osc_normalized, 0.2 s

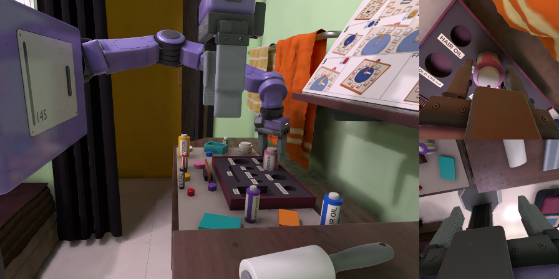R 390 -167 297, 0 0 -100, 0 -100 0, 94. L 646 269 88, 14 10 -99, 59 -81 0, 54. Base. Camera 331 -499 333, 14 96 -25, 99 -14 4

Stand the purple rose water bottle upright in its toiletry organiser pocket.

[0.000, 0.000, 0.000, 0.000, 0.000, 0.000, -1.00, -0.004, -0.008, 0.092, 0.008, 0.002, -0.005, -0.16, 0.000, 0.000, 0.000]
